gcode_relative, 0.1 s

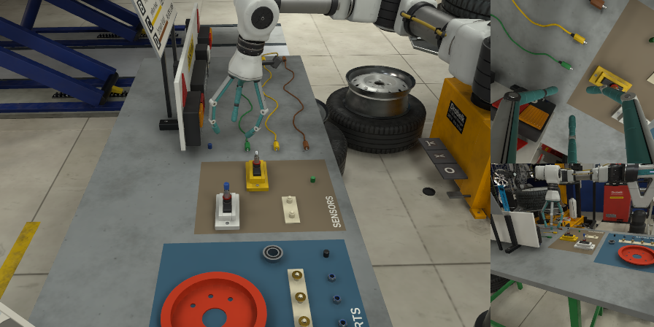R 513 -491 100, 19 -6 -98, 6 100 -5, 71, tips 0 -41 200, 35 20 200, -38 22 200. Base. Camera 526 481 652, -3 -83 -56, -100 5 -1

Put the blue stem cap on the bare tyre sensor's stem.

G91 G1 X5.4 Y-8.6 Z-8.1 A-1.5 B-0.7 C4.0 S48.6
M100 (thumb) 0.0 5.2 0.0
M100 (index) -3.4 -1.9 0.0
M100 (middle) 3.1 -1.6 0.0
